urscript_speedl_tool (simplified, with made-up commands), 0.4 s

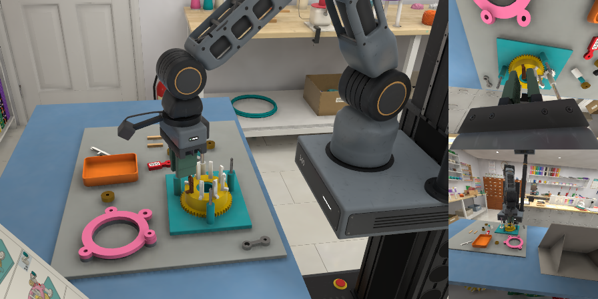R -67 451 681, 0 100 0, -48 0 88, 16. Base. Camera 573, 1 52 86, 100 -3 0

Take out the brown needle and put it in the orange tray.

speedl(in_tool([-0.005, -0.003, 0.008, -0.01, 0.01, -0.06]), a=5)
rq_move(213)
set_base([0.000, 0.000, 0.000])
